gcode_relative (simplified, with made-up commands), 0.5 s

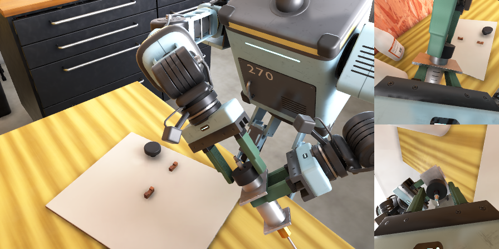R 578 188 208, -4 70 -71, 25 -68 -69, 57. L 577 220 171, 57 -58 -57, -82 -44 -37, 38. Base. Camera 947 381 648, -58 -51 -63, -66 75 -1

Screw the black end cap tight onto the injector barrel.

T1 G91 G1 X0.3 Y-0.3 Z0.2 A-17.9 B-40.2 C54.5 S57.3
T2 G91 G1 X0.0 Y0.0 Z0.0 A0.0 B0.0 C0.0 S28.3
